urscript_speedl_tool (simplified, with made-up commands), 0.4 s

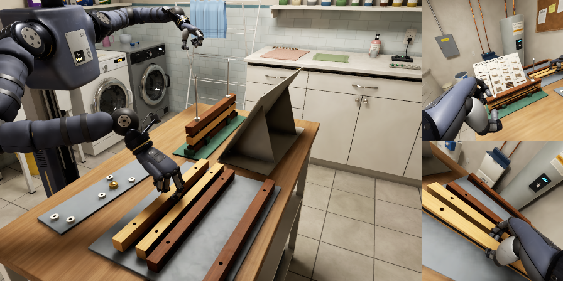R -124 500 665, 0 100 0, 88 0 -47, 22, tips 15 32 124, 23 69 125, 6 69 125, -9 41 59, -21 39 54. L -89 247 1364, -3 86 -52, -84 26 47, 19, tips 17 -23 106, 17 -71 107, 7 -44 74, -10 -40 66, -21 -39 59. Base. Camera 550, -1 46 89, 100 1 0

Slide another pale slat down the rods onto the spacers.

right: speedl(in_tool([0.052, -0.011, -0.158, 0.00, 0.00, -0.02]), a=5)
right: rq_move(237)
right: set_thumb([0.000, 0.000, 0.000])
right: set_index([0.000, 0.000, 0.000])
right: set_middle([0.000, 0.000, 0.000])
right: set_ring([0.000, 0.000, 0.000])
right: set_little([0.000, 0.000, 0.000])
left: speedl(in_tool([0.000, 0.000, 0.000, 0.00, 0.00, 0.00]), a=5)
left: rq_move(205)
left: set_thumb([0.000, 0.000, 0.000])
left: set_index([0.000, 0.000, 0.000])
left: set_middle([0.000, 0.000, 0.000])
left: set_ring([0.000, 0.000, 0.000])
left: set_little([0.000, 0.000, 0.000])
set_base([0.000, 0.000, 0.000])
